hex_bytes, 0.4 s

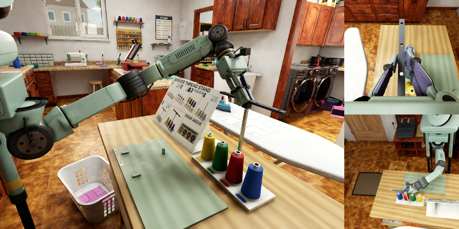R 243 157 580, 31 74 -60, -89 0 -46, 20. Base. Camera 448, 1 36 93, 100 -2 0

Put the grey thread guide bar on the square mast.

7B17FE859800800800FF4800800800
